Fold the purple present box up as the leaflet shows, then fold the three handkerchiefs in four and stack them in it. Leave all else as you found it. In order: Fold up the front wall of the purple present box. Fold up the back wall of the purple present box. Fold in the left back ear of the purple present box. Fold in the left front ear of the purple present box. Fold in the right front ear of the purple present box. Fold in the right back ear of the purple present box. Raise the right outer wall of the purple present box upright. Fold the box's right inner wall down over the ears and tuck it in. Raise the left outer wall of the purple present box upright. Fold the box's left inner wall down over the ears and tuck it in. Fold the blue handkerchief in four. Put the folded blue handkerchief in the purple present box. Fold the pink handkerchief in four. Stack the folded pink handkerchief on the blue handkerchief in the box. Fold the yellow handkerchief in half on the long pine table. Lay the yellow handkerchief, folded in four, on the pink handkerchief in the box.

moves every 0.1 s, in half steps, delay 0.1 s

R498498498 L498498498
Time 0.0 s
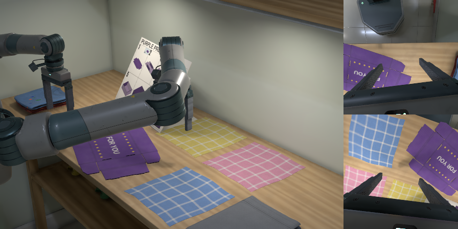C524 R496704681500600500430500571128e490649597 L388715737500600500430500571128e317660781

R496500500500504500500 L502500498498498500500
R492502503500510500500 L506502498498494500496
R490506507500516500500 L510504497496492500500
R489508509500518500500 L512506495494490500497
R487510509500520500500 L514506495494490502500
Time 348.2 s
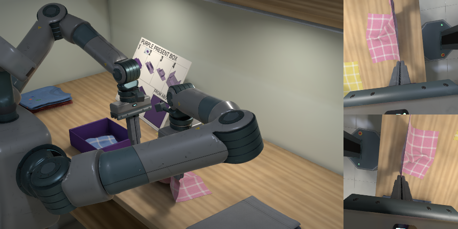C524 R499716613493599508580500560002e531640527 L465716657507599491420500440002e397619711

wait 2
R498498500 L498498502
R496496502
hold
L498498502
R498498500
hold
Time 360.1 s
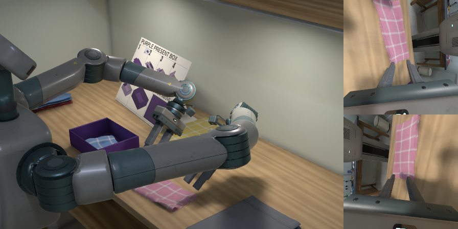C524 R508728622436569465555572541041e530666564 L472728665449569449445428458041e425658708

hold
hold
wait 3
R498498500500506496500 L496498496502506494500
R498498500497512492500 L493498492501514490500
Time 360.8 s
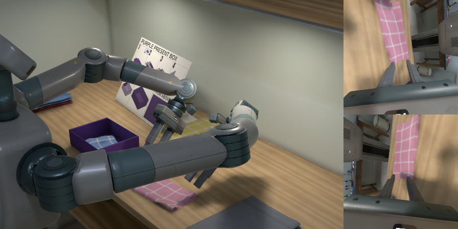C524 R509727622437569465556572541041e530665564 L473727665449569449445428458041e425658708

R498498498497516490500 L491498491503520488500
R498498498495518488500 L489498489503522486500
R498496498495520486500 L487500487503522486500
R498496500495522486500 L485500485503524484500
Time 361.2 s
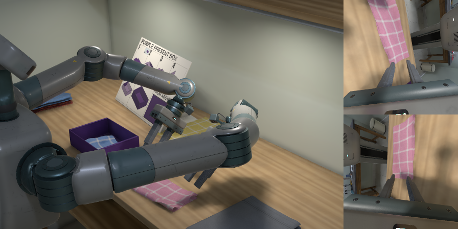C524 R509727622438571468561570536041e531663562 L472727664448572454438431462041e425656708

R498496500495522484500 L485500483505526484500e498478496
R498498500495524484500 L483498481505526482500e498472496
R498496498495526482500 L481498479505528482500e498474496
R500496498495528482503 L478498477505530480503
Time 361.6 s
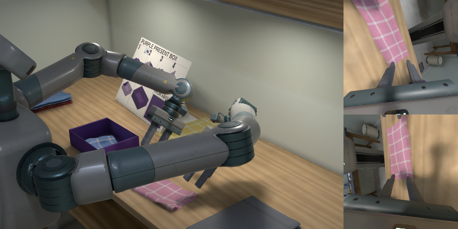C524 R509727622440575473571566526041e532660558 L470728662449578463427438470041e424652708

R498498498493528480500e501468478 L478498475505534478500
R498498500493530480500 L478496473505536478500
R498498500493532478500 L476498472504536476500
R498498500493534478500 L476498474506538476500
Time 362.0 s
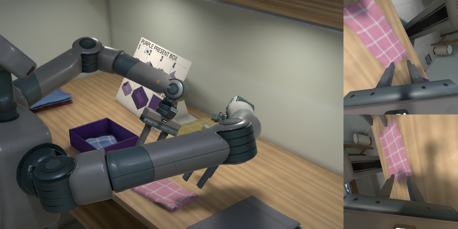C524 R509727622444580479580559512044e532655553 L467728658453584473416448483044e423647708

R498498500492534476500 L476498474506540474500
R498498500492536476503 L476498474506540474503
R498498500492536474500 L478496473506542474500
R496496504492538474500 L478498475506542474503
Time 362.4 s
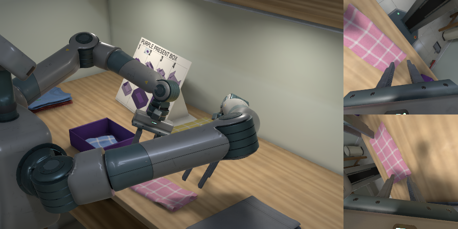C524 R509727622451586485587548494047e532650549 L463727654461591486408461500045e421643708

R495498512490538475500 L480498477506542474500e492476499
R493496522490536475500 L483498479504542474500e488474501
R492498531490536477500 L483498483504542474500
R490498537492534476504 L485498485504540474500
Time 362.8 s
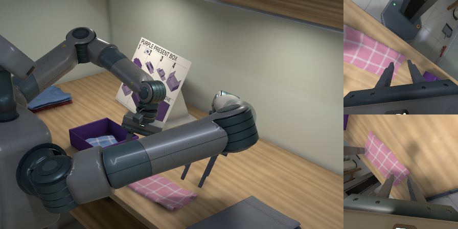C524 R508727623461592490590535474047e531644548 L460727650473596497406474521048e419639708

R489498541492534476500 L487498487506540474500
R487498547492534476500 L489498487506538474504
R484498553493532478500 L489498489506536476500
R480498557493530480500 L491498493505534478500
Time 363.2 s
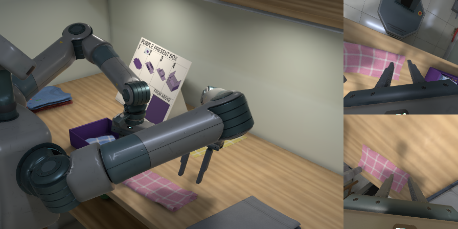C524 R507727629470595492587524458051e528638553 L459727648485599504409485538048e417635708

R476498562495528480500 L494498494505532480500
R468498564495526482503 L496498496505530482500
R460498565495526482500 L498498498505528482500
R454498563495524484500e456474583 L498498498503528482500
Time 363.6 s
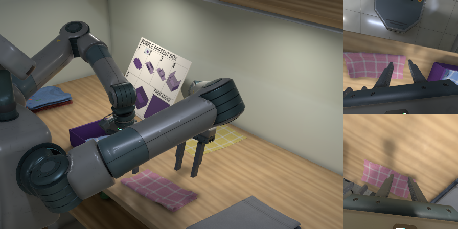C524 R504727639480598492580511441054e524634564 L458727647500600508418496556052e414634709

R448498560495522484500 L498502500503526484500
R442498554495520484500 L498504498503524484503
R435502548495520486500 L498506500503522486500e488504507
R433504541497518488500 L498508498503520486500
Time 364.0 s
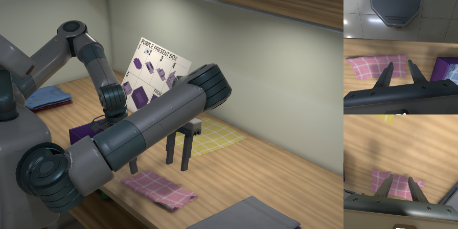C524 R496727649488599491573502431054e516629577 L458728647511599509427502568055e412634711

R432510535497514490500 L498508498503516490500
R432512529 L498510496502512494500
R437514524500504496500 L500512498
R443516520 L500512498
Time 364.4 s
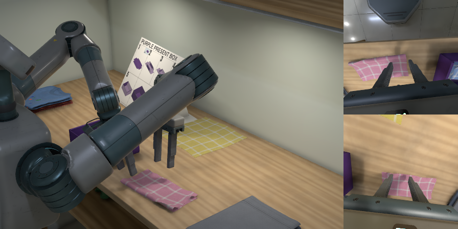C524 R487728655493599489567497426054e509626587 L457729647518598510433505574055e411635712

R449516517 L500512498
R453516513 L500512498
R459514511 L500512498
R464514508 L498510498
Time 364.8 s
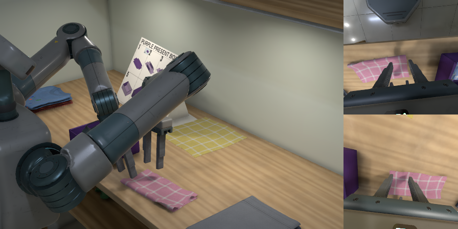C524 R477731659494599489566496425054e505627593 L458731647519598509435505576055e411637712

R474510506 L498506498
hold
hold
hold
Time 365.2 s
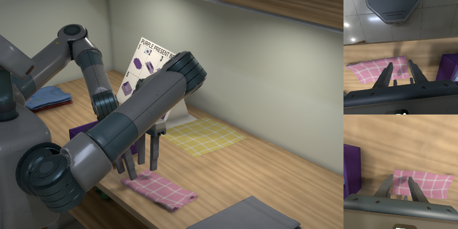C524 R473733660494599489566496425054e503628595 L457733647519598509435505576055e412638713

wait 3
L502498496
R502498498
hold
hold
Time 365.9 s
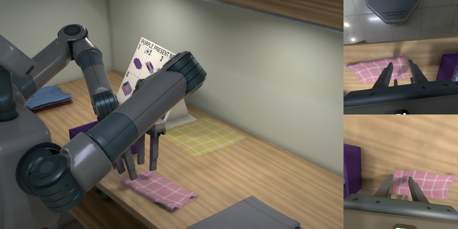C524 R472733660494599490566496425054e503628595 L458733647519598509435505576055e412638713

hold
R498510496 L502512498502498500500
R496522498500498502500 L504522500504496500500
R496532496 L504532500
R498532498 L502532500
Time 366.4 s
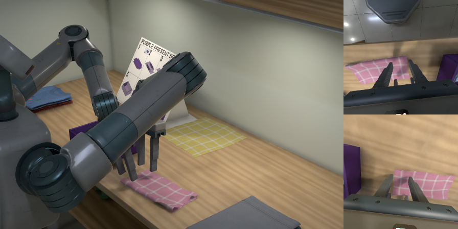C524 R473734660493599490566497425054e503629596 L458734647519598510434505575055e413639712

R500526498500500500500 L500528498
R500520498 L500522498
R502512496 L502512494
R503506492500500500492 L505506492500500500491
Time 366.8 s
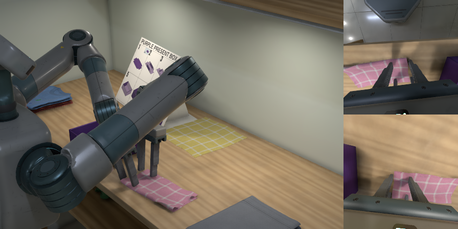C524 R472739660493599489567497425054e504632597 L458739647518598511433504574055e415642712

R507502489 L507502489
R509500487 L509502487500500500492
R509500487500500500492 L511502485
R509500487 L511502485500500498490
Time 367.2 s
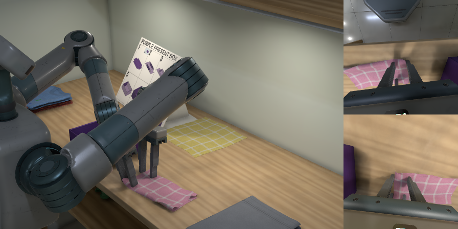C524 R473740659493599489567497425046e505632596 L459740646518598512433503574039e417643711

R509500487500500500492 L511502487e511500491
R509500487 L507502487500500500493
R509500487500500500492 L507502489
R509500487 L507502489500500500492
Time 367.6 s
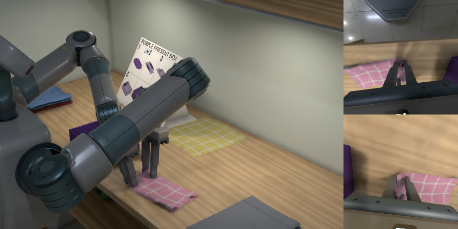C524 R475740658493599489567497425030e506632595 L461740644518598512433504574021e419642709

R509500489500500500492 L509502489
R507500489 L507502489
R505502492
L504502494
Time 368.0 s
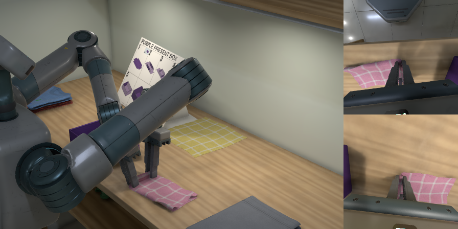C524 R476740656493599489567497426014e507632594 L462740643518598512433504574013e421642708

hold
R500502496500500500494 L500502496500500500493
L500502496500500500493
hold
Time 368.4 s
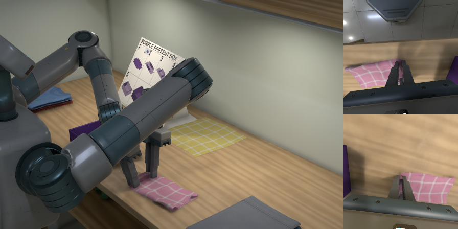C524 R476740656493599489567497426011e507631593 L462740643519598512433504574007e421642707

hold
R500502496500500500495
hold
hold
hold
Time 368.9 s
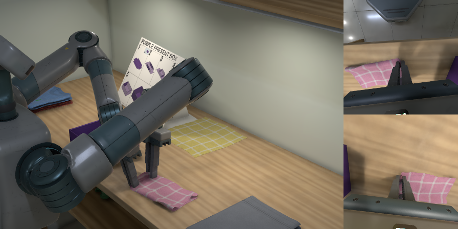C524 R476740656493599489567497426010e507631593 L463740643519598512433504574006e421642707

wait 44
R500496498 L498496498
R500488496 L500488496
R505470490 L505472490500498502500
R515452481502500502500 L515454481502498504500
R530438464506498506500e530468436 L532440464506498506500
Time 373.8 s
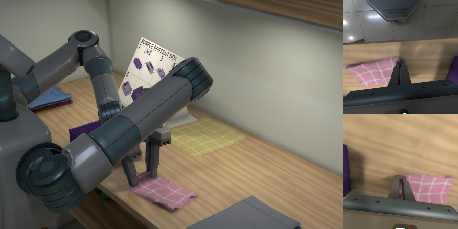C524 R476739656493599489567497426010e507631592 L463739642519598512433504574004e421641707

R545436447509498511500e546472409 L547436447511496509500
R560446432511496513500 L561448428513496511500
R571462421511494517500 L573464417515494513500
R576486415513494517500 L576486411515494515500e598490371
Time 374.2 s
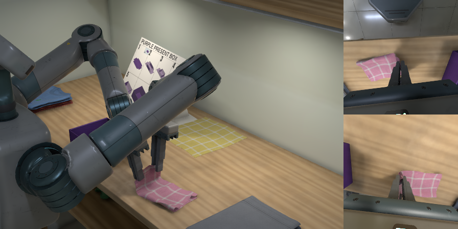C524 R481730650490599492568501426010e513625580 L468730637515598515432499573004e428634697

R576506413513494517500 L578504411515494515500
R573526417511494515500 L574524415515494513500
R563538426511494513500 L565538423513496511500
R548550445507496512500 L550548442511496507500
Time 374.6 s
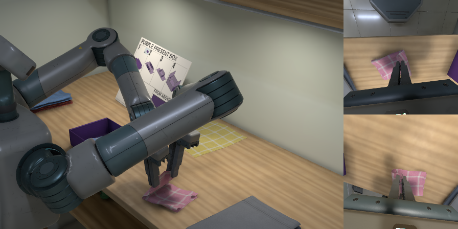C524 R495729635479598500569515429010e524630559 L481729622505597525430486570004e444633677

R533554462505498508500 L533552462506498506500
R517540481502498504500 L517540481
L505522492
hold
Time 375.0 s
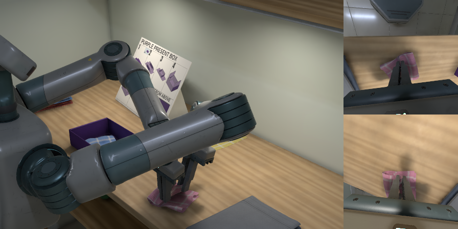C524 R501736628474597503570521431010e529638548 L488736614500596529430479568004e452640664

R498500498500500498500 L498500498500500498500
hold
hold
hold
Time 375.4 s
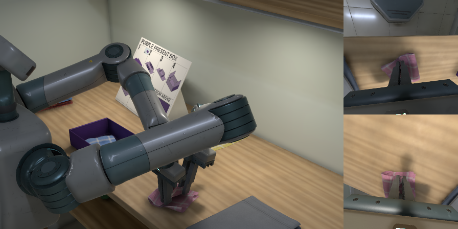C524 R502738627474597503570521432010e529639548 L489737614500596530430479568004e453641664

R500500498498500496510 L502500498496500496508
R502500496495500492506 L506502494494500494512
R506500494489498489500 L507502491489498489500
R507498491485496485511 L509500489485496485512
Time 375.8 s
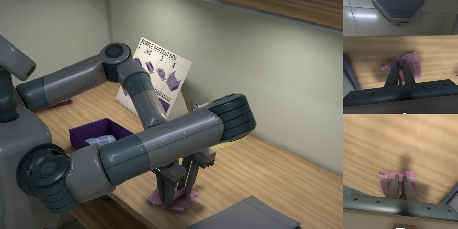C524 R502738627476597502570518432016e529638548 L490738613502596528429482568016e452641664

R511496489483494481500e479470550 L511498487481494481500
R513494487481494479514 L513494487479494479514
R513494487480494477500 L513494487481494479500
R513494487481494479512 L513492487483494479512
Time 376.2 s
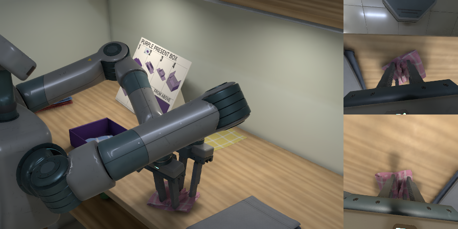C524 R504738625486599492574505432042e526633555 L492738611511598518426495567042e450642669

R509492491485494483500 L509494489485494483500
R508494493489494487504 L508494493487494487504
R504494496
R500496498496496494500 L500496498
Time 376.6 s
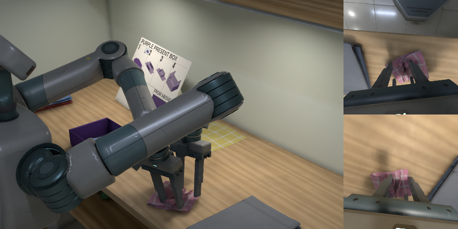C524 R506737624495599484576493435058e523629561 L494737610519598511424507565058e448642674

R498496498498498498500
R498498500
R498498500
L498498500
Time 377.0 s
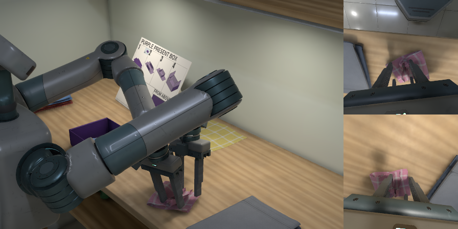C524 R507737624497598483576491436058e522629562 L494737610520597510424509564058e448642675

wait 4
R496498502 L496498502
hold
hold
hold
R496498500
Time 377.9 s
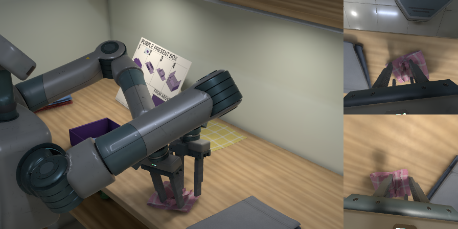C524 R506737624496598483576491436058e522629563 L494737610520598510424509564058e448642676

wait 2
R498494500500500496500 L498492500500498498500
R500488500500498494500 L500486500498498496500
R504484498502496494500 L504482498498496496500
R506484496500494496500 L508482497498494496500e498488496
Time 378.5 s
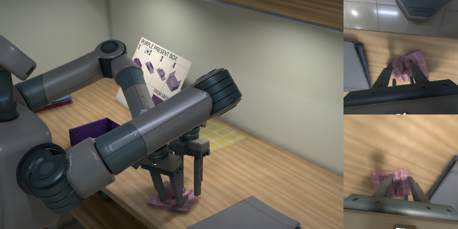C524 R506736624498598483576490436058e522628563 L494736610520597510423509564058e447642676

R512486493500492498500 L514486493500492498500
R517492491500490500500 L521490491500490500500
R523494490500490500500 L527494488500490500500
R527500488500490500500 L529498486500490500500
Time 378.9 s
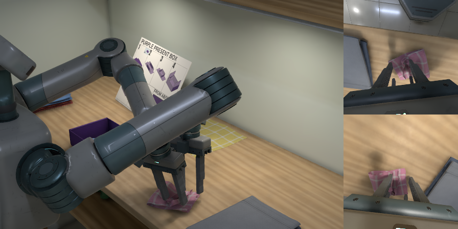C524 R509734623500598483579489440058e522627561 L496734609521597510421511560058e447640674

R525504488500490500500 L529504486500490500500
R523508488500490500500e515524485 L527508486500490498500
R519510491500490500500e517532487 L521512491500490498500
R516514495500490500500e519536487 L516514493500490498500
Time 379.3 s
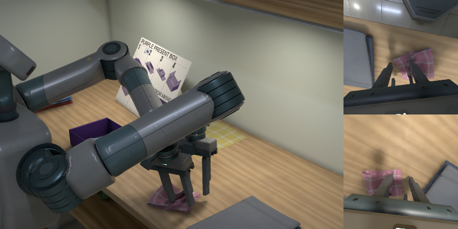C524 R513735621501598483582490444058e523628559 L501735607520597512417511555058e450641670

R510514497e514530495 L510514495
R504512498e508522501 L506512498
R500508500e504514504 L502508498
hold
